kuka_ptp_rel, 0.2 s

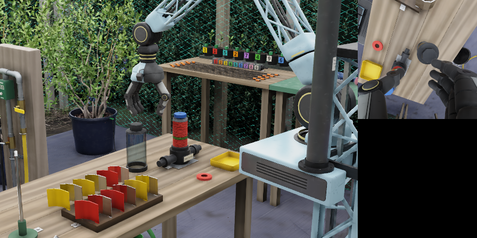R joints -2 30 12 100 -8 51 -12, 711 132 227, -1 0 -100, 87 50 0, 63, tips 0 -44 176, 30 42 178, 0 42 178, -30 41 178. Torso joints 513. Camera -770 1302 745, 72 -64 -28, -66 -75 0

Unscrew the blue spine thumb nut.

PTP_REL {A1 -2.39, A2 -1.22, A3 -4.46, A4 1.36, A5 3.29, A6 -0.95, A7 15.88}
